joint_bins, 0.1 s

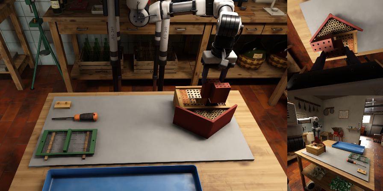R joints -82 101 80 98 78 98 -19, 674 268 234, 0 1 -100, 2 -100 -1, 58. Torso joints 641. Base. Camera 1328 -45 754, -74 5 -67, 5 100 2

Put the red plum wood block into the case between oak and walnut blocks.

125 126 129 133 129 126 127 112 128 128 128 128
